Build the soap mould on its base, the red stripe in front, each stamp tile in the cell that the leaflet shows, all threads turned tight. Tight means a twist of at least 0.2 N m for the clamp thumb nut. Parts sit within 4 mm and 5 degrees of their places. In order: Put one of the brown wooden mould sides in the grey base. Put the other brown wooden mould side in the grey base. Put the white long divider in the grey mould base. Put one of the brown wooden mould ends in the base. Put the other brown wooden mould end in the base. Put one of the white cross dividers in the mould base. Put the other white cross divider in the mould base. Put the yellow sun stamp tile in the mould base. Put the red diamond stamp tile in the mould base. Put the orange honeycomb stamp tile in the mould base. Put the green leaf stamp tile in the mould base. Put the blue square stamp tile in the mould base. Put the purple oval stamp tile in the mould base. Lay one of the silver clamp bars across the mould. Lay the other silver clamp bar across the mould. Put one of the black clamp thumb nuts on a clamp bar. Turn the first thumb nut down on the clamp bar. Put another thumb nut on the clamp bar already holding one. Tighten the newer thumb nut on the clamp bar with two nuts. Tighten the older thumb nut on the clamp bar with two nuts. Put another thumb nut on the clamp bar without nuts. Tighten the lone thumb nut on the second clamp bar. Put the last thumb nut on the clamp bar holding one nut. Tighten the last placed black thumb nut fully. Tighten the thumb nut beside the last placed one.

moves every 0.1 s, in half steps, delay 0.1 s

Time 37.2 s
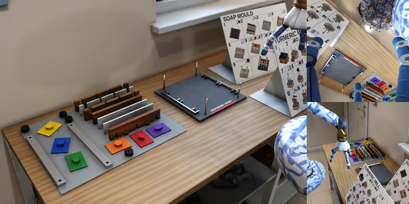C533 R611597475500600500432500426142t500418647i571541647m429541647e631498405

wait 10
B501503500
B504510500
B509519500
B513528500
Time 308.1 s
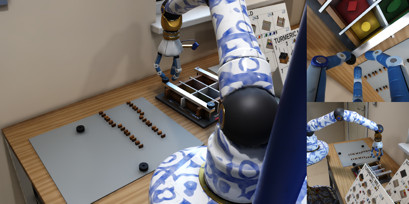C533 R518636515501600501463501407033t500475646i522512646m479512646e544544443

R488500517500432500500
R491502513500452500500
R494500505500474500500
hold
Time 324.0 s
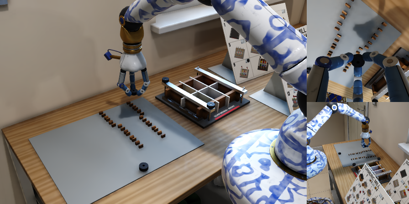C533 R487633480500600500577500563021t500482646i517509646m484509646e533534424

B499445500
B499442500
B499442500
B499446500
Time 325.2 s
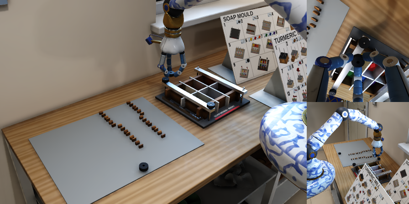C533 R519633513500600500577500564021t500482646i517509646m484509646e567534458

hold
hold
R504500504500486500500
R507500507500470500500
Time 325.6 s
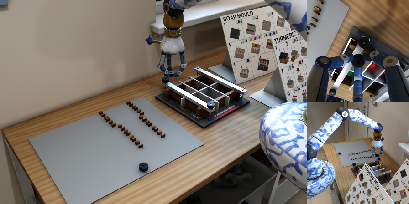C533 R519633513500600500577500564021t500482646i517509646m484509646e567534458

R514500515500448500500t500508497i490495496
R516500519500430500500t500509496i489494494m512494494
R522500524500416500500t500510495i487493493m513493493
R525498526500406500500t500511494i486491492m515492492
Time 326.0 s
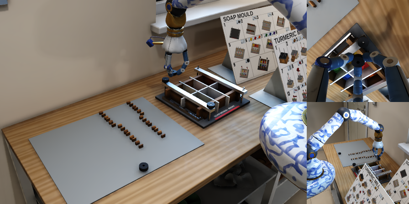C533 R521634515500600500551500586021t500482646i516510646m484509646e569533462

R525498528500400500500t500511495
R525500528500398500500
R525502528500398500500
R525500526500398500500
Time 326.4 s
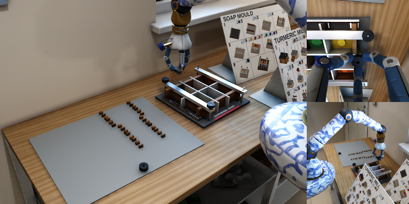C533 R527633522500600500473500596021t500482645i516509645m484509646e575533468

R525500526500398500500
R525500528500398500500
R525500528500398500500
R525500528500398500500
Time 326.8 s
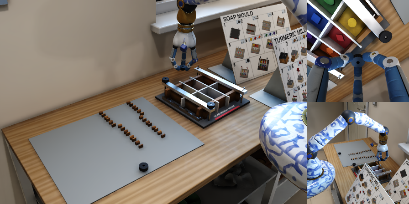C533 R532634527500600500415500553021t500482645i516509645m484509646e582534475

R525500528500400500500
R525500528500400500500
R525500526500398500500
R525500526500398500500
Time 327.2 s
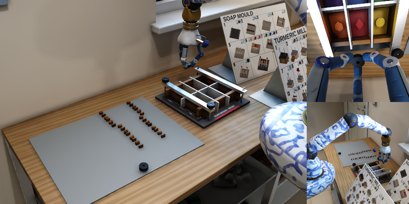C533 R536634533500600500400500491021t500482645i516509645m484509646e588535481

R525500528500398500500
R525500528502398500500
R525500528502398500500
R525500526500398500500
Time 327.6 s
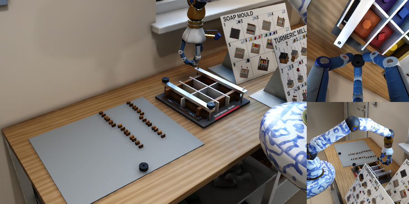C533 R542634539500600500440500420021t500482645i516509645m484509646e595538486

R525502526500398500500
R525500528500400500500
R522500524500408500500
R520500522500420500500
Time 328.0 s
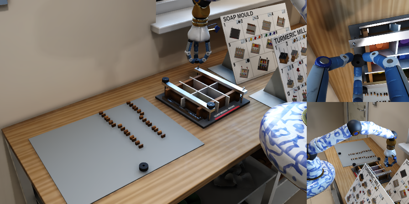C533 R548634544500600500509500400020t500482645i516509645m484509646e601541491

R516500517500440502500
R511500511500460502500
R505500506502478500500
hold
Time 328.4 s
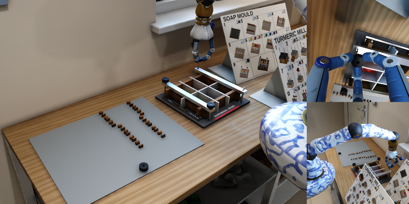C533 R550634548499600500547500411020t500482645i516509645m484509646e605544494

Rt500507497i491494496m510495495
hold
hold
R498502502
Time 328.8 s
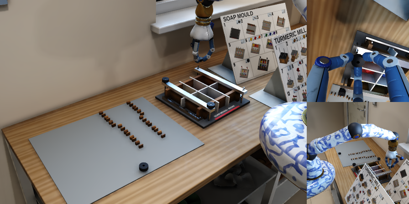C533 R550634548500600501548501412021t500481646i517509646m484509646e605544494

R498504504
R498508504502498500500
R500510502
R500510500500500500500
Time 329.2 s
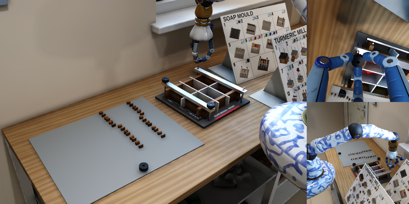C533 R550635548500600501548501412021t500482646i517509646m484510646e604545494

R500510500
R500512500
R500512500
R500510500
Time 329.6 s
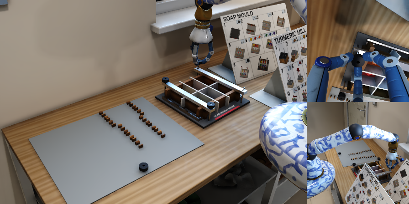C533 R550638548500600501548501412021t500482646i517509646m484510646e604546495

R500510500
R500510500
R500510500
R500510500
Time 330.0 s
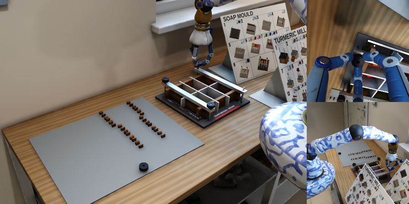C533 R550640549500600501548501412021t500482646i517509646m484510646e604547495

R500512498
R500512500
R500510500
hold
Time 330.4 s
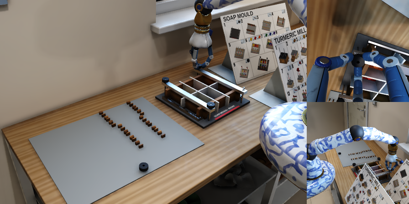C533 R550643548500600501548501412021t500481646i517509646m484510646e604548496

R500498500t500508497i489494495m510494495
Rt500509496i488493494m511493494
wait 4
R502498502500516500500t500511495i486492492m514492493
R502498502500536500500t500517491i478487486m521488487
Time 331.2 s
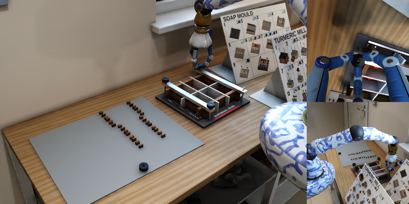C533 R550643548500600501547501412021t500481646i517509646m484509646e604548496

R500498502500568500500t500518490i477487485m523487485
R500498500500594500500t500520489i475485483m526485483
R500498500500608500500t500523487i472483479m529483479
R500498500500610500500i471483478m529482478
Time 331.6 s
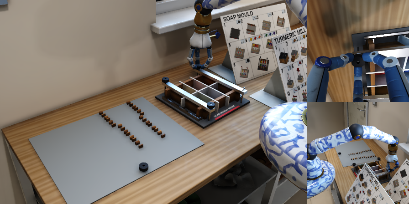C533 R550643549500600501495501400020t500482645i516509645m485509646e601547494

R502498500500610500500
R502498500500610500500m528482479
R502498500500610500500i471484479
R500496500500610500500
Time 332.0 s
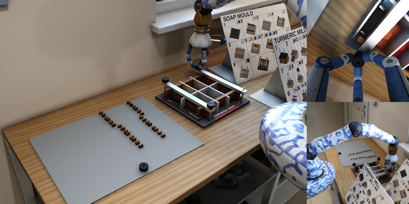C533 R550643549500600501425501434019t500482645i516509645m485509645e597545492

R500498500500610500500
R500498500502610500500
R500498500502610502500
R500498500500610502500
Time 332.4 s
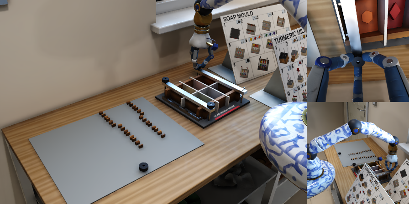C533 R550643549500600501400500508019t500482645i516509645m485509645e592544489

R500496500500608502500
R500498500500608500500
R500498500500610500500
R500496500500610500500
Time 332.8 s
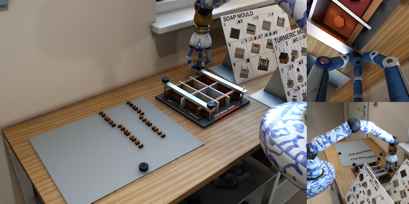C533 R550643549500600501436499577019t500482645i516509645m485509645e588543486

R500496500500610502500
R500498500500610502500
R500498500500610500500
R500496500500610500500
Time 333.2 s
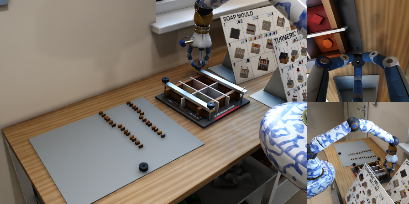C533 R550643549500600501511499599019t500482645i516509645m485509645e583543483

R500496500502610500500
R500498500502610500500
R500498500500610500500
R500496502500610502500
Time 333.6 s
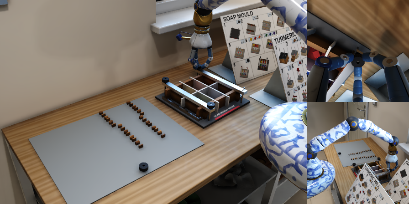C533 R550643548500600501579499561019t500482645i516509645m485509646e578544480

R500496502502610502500
R500496500502610500500
R500498500500610500500
R500498500500610500500
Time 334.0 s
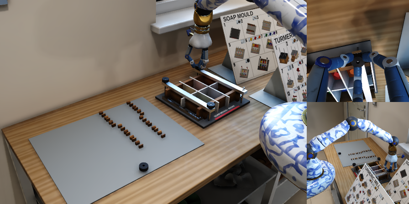C533 R550643549500600501600500495019t500482645i515509645m484509646e574546478

R500496500500610500500
R500496500500606500500
R500496500502588500500
R500496500502568500500
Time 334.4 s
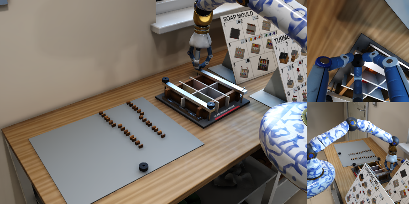C533 R550643549500600501561500420019t500482645i516509645m485509646e570549476

R502498500500556500500
R504500500500552500500t500517491i478488486m522487486e468530483
R504498500500544500500t500506497i492495496m508495496
R506498501500536498500t500499500i501500500m500501500e432598463
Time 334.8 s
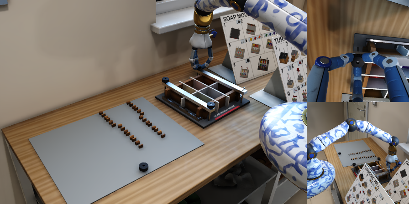C533 R550643549500600501524501403020t500482645i515509645m484509646e566552473

R502496502500526500500t500499500i501501500m500501500e441610468
R496496500t500499500i503501500m501501499e468572479
Rt500498500i502501500m500500499e489530491
Rt500498500i502501500m499500499
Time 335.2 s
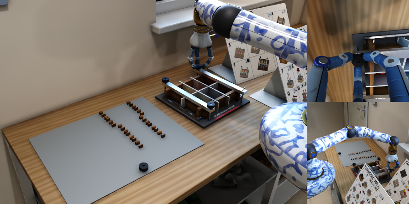C533 R550642549500600501508501400025t500480646i518510646m482511647e555569467

hold
hold
Rt500499500m498501500
hold
R500500500500488500500t500498501i501501501m498501501
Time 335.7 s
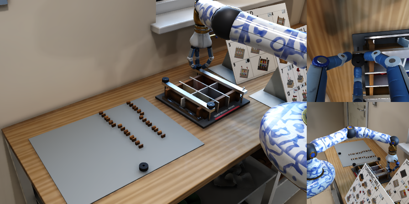C533 R550642549500600501509501400029t500478646i520511646m480511646e555570467

R500500500500470500500t500498501i502501501
R500498500500438500500m499501501
R502498500500410498500t500499500
R502498500500394498500t500499500i501501500e502494502
